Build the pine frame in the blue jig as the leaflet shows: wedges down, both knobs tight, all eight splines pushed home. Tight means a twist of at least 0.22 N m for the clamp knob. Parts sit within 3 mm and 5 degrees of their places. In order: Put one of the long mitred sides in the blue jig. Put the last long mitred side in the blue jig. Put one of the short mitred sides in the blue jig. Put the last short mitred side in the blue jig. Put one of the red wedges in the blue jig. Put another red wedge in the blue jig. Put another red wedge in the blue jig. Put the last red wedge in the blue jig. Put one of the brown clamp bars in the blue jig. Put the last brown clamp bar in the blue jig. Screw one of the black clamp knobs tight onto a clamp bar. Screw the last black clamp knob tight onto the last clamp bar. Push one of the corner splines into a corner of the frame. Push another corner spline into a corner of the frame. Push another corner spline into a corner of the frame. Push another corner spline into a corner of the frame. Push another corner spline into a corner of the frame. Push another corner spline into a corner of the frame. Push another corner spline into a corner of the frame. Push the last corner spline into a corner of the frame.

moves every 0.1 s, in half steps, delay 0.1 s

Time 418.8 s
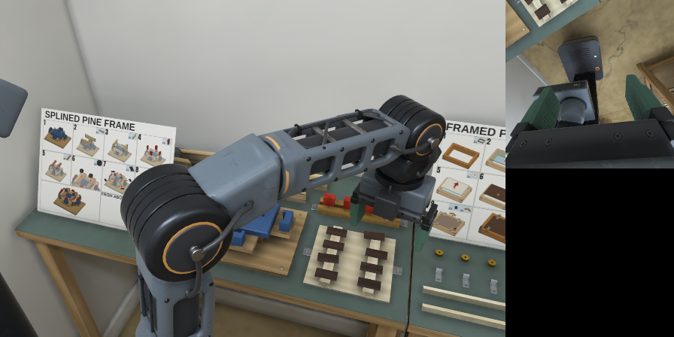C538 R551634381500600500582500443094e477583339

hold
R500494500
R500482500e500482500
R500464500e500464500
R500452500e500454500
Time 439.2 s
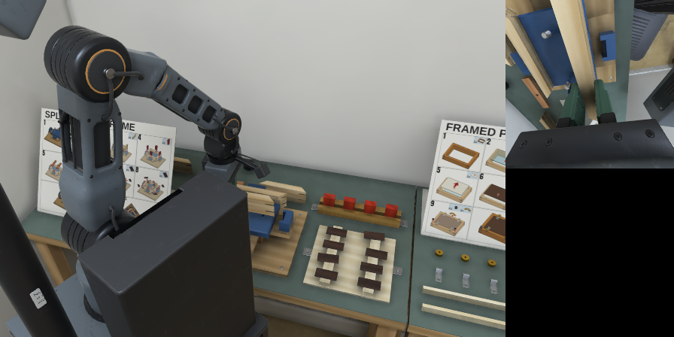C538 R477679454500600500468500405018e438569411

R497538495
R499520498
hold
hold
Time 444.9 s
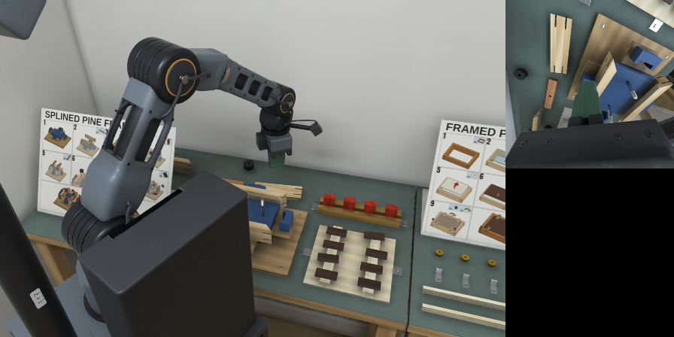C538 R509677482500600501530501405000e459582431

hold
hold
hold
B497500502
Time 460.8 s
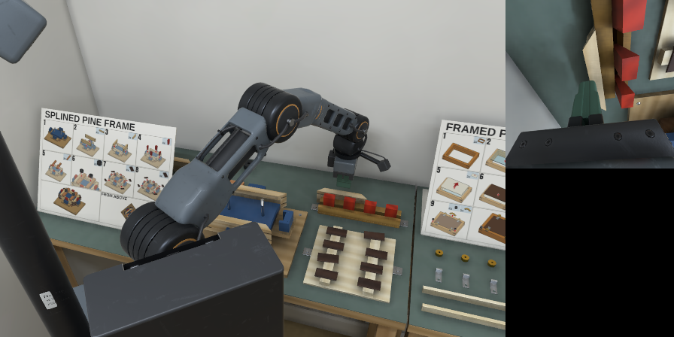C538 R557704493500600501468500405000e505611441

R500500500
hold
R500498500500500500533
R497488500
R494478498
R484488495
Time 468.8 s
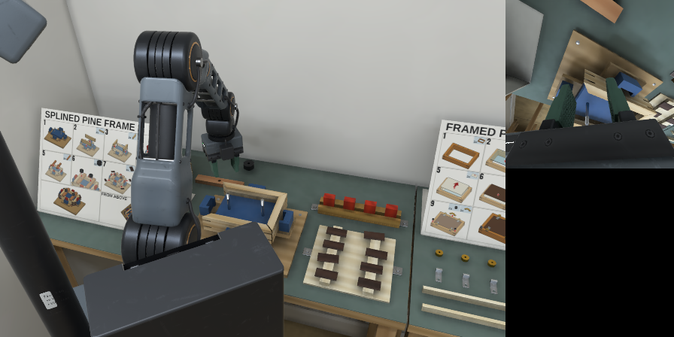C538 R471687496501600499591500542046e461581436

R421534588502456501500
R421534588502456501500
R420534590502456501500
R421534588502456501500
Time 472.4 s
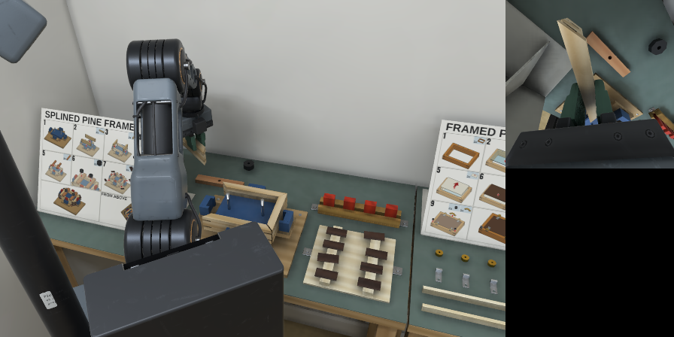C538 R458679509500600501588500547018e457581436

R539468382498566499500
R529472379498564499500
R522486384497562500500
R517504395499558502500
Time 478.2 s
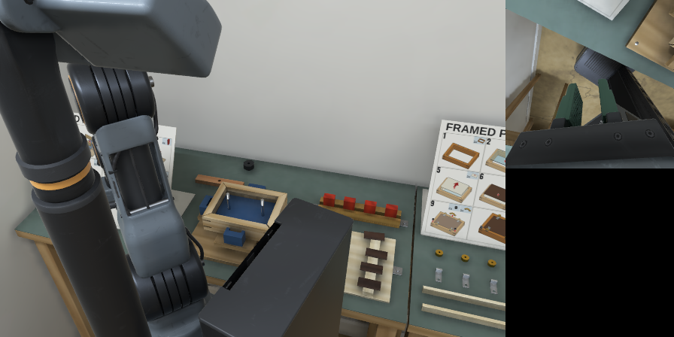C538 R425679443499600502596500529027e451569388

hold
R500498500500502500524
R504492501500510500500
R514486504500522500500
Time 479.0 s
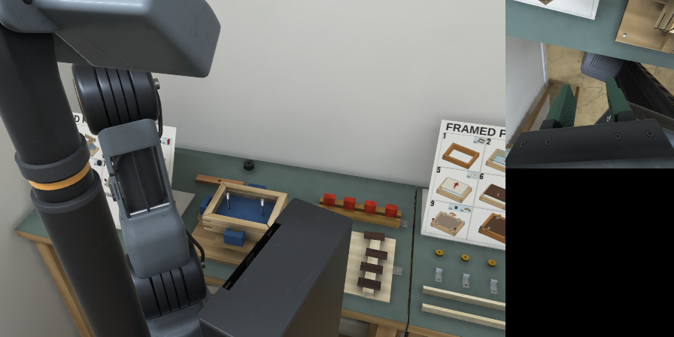C538 R434676445500600502600501493051e455568385

R601504527500580500500
R605508528498580501500
R607510527500580500500
R609510527500580500500
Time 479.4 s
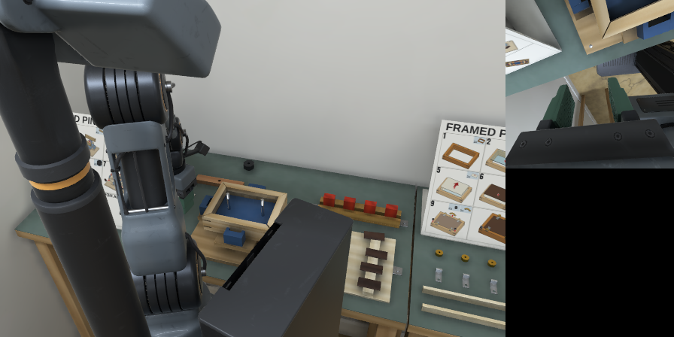C538 R456677450499600502579502439051e459568389

R610510528500582500500
R610512528500582500500
R608512529500580500500
R607510527500580500500
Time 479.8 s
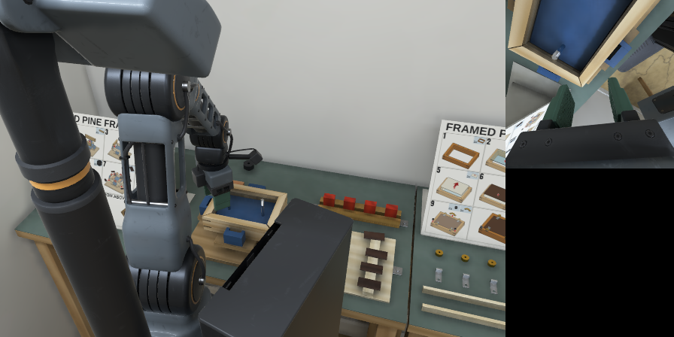C538 R479679456499600502530502405051e465571396

R607510527500580500500
R610512528500580500500
R610512528500580500500
R608510529500580500500
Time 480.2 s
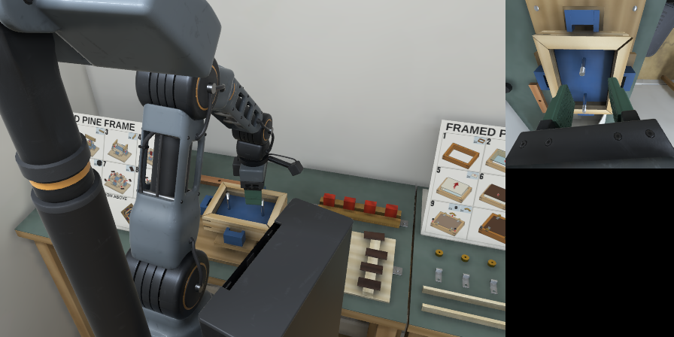C538 R502681461499600502472502404051e475575404

R608510529502580499500
R608512529502582499500
R608512529500582500500
R608512529501580502500
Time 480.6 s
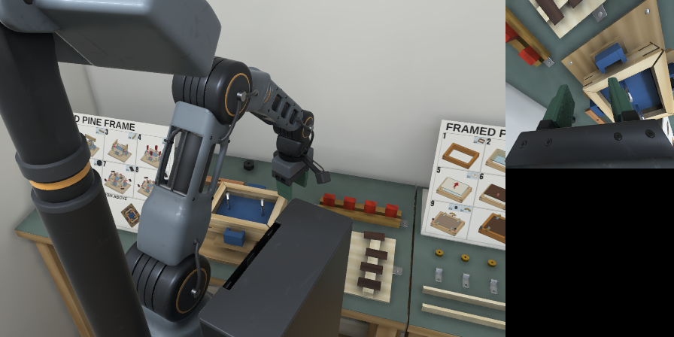C538 R524683467500600503423502437051e487583411

R606518530501580502500
R601524527500580500500
R589534524502572499500
R574542521502564499500
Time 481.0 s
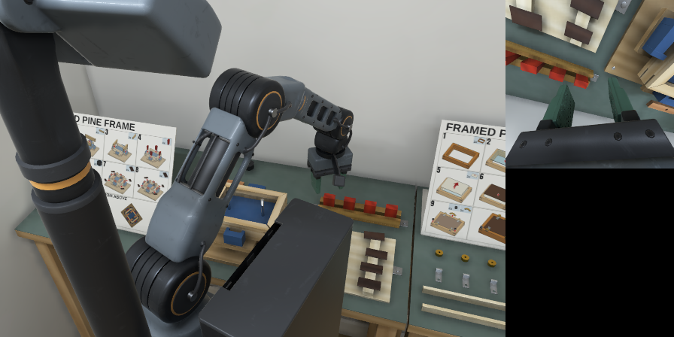C538 R546688472500600502400500490051e499595417

R555552516502554499500
R540556513500544500500
R521550508500530500500
R508536504502518499500
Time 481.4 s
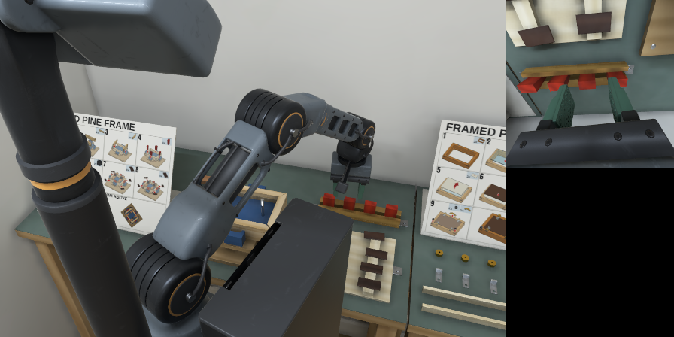C538 R557698475500600502404500527051e506607421

R501518502
R500506500
hold
hold
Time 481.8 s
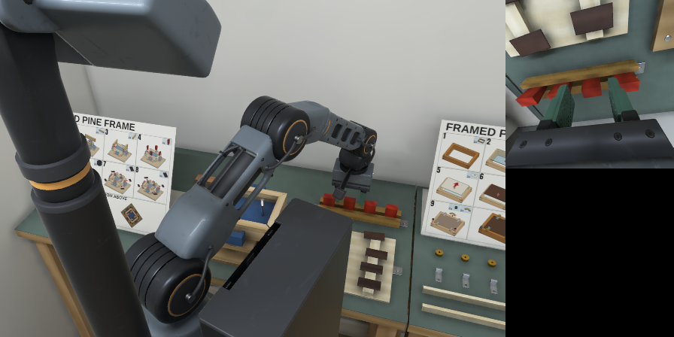C538 R558702475501600503405500532051e507608422

R498514501500500500492
R498526501
R499534503
R499530503
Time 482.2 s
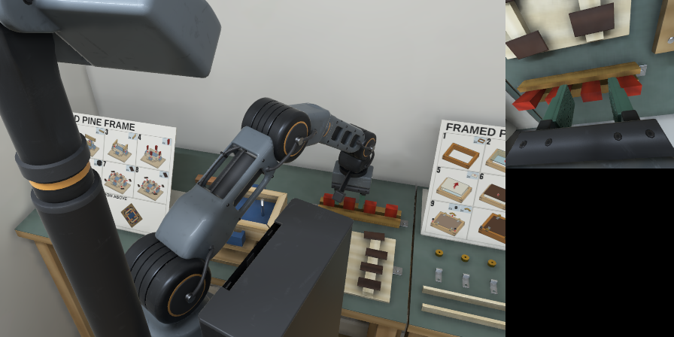C538 R558705476501600503405500532049e507610423

R498520501500500500460
R500506500499500498460
R500500500500500500466
R500498500500500500500
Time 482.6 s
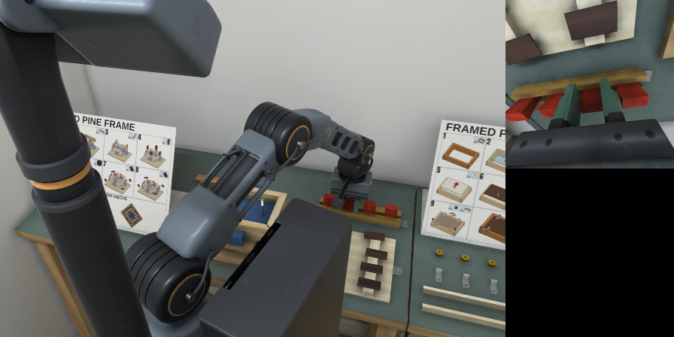C538 R557709476501600503405500532030e508612424

hold
R500498500
R500488500
R500474500
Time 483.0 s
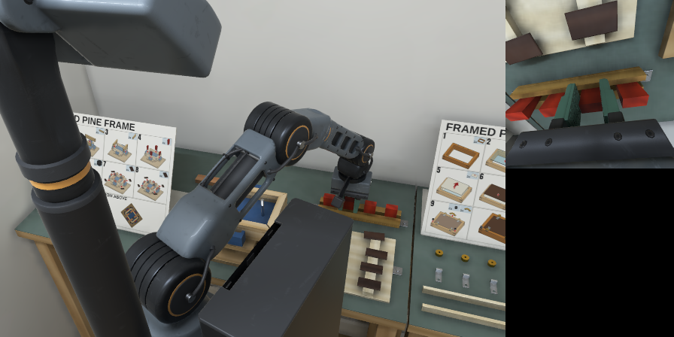C538 R557709476501600503405500532029e508611423

R499454498500498500500
R495438497500494500500
R485422492498482501500
R473412488498466501500
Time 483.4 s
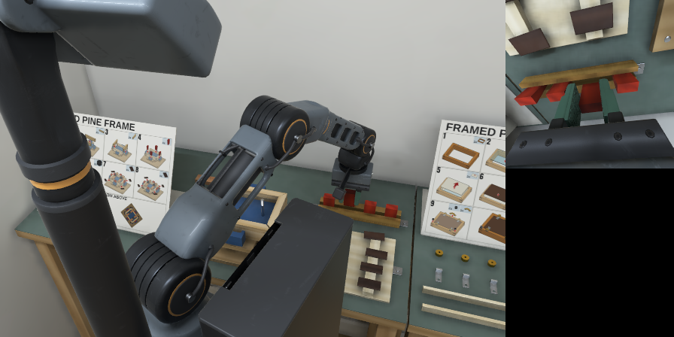C538 R557698475501600503404500529029e505603420

R455420478497448499500
R439436471497434499500
R428456466497428499500
R426472465498426501500
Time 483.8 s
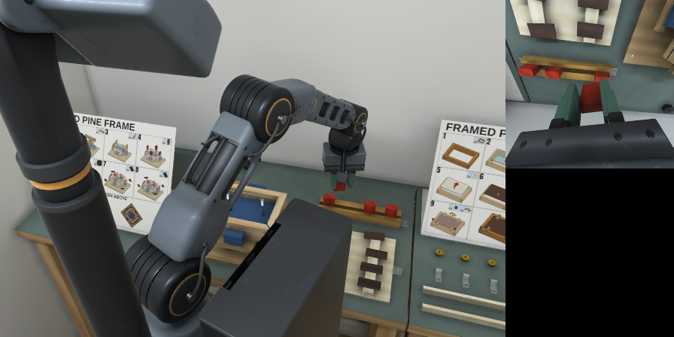C538 R546682471501600502401502488029e495589413

R426488465496424501500
R426494465496424501500
R426498465498424501500
R428500466498426501500
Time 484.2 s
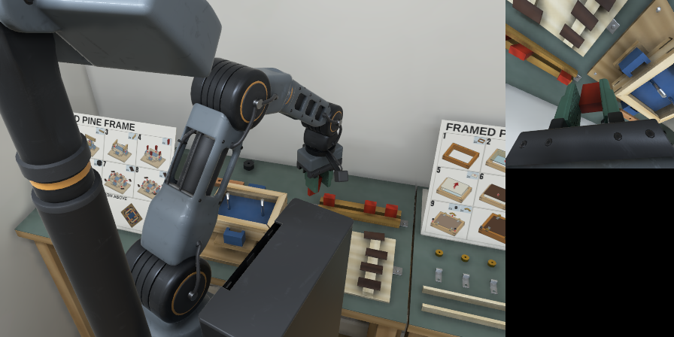C538 R531679463500600501422501437029e486580407

R433504468498432501500
R444508474498438501500
R463512482498454501500
R481514491498472501500
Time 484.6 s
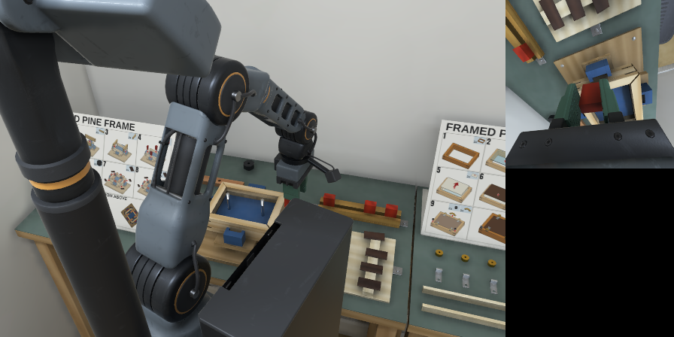C538 R517680457500600500460500408029e480576403

hold
hold
R500500500
hold
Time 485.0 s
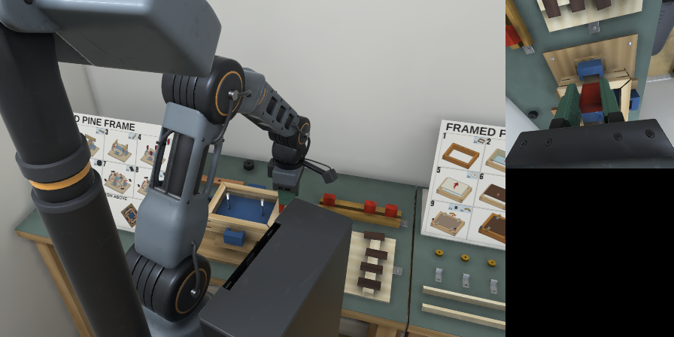C538 R516682456500600499468499405029e480576404

R500502500
R499514498503498501500
R501526497
R502538499
R500542500
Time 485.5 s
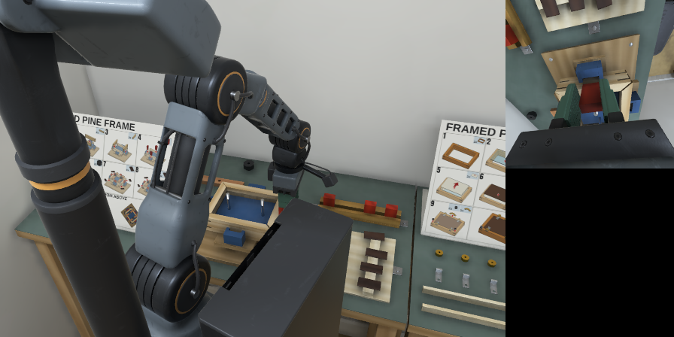C538 R516686456499600500468500405029e482578406

R496540501
R494534502
R496526501
R498520501
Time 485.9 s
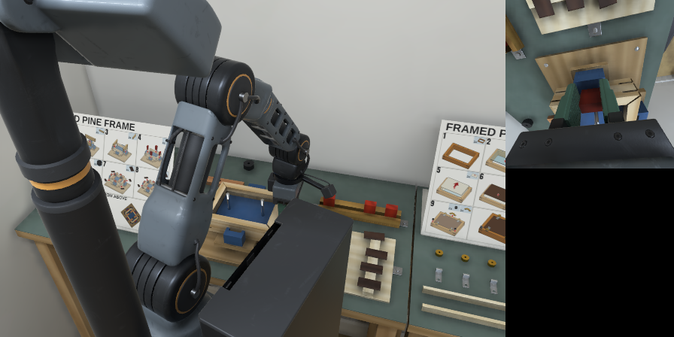C538 R515694456499600500468500405029e484581410

R500510500
hold
R500506500
R500502500500500500510
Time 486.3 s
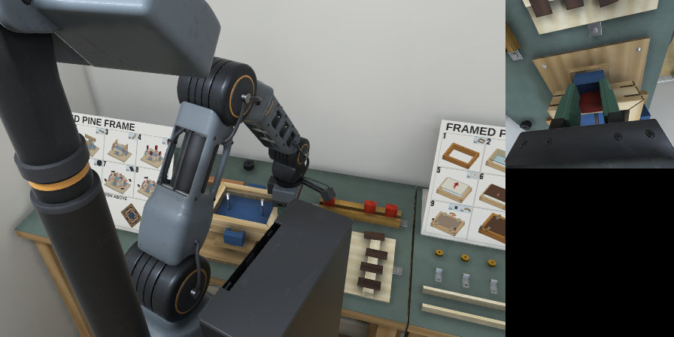C538 R515695456499600500469500405029e484581410

R500500500500500500509
hold
hold
hold
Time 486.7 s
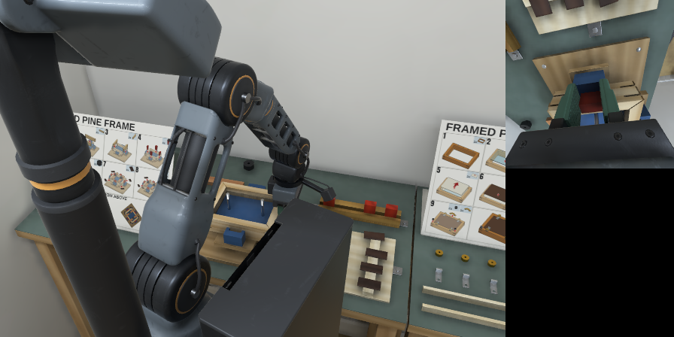C538 R515695456499600500469500405031e484581410

hold
hold
hold
R500488500
R500476500
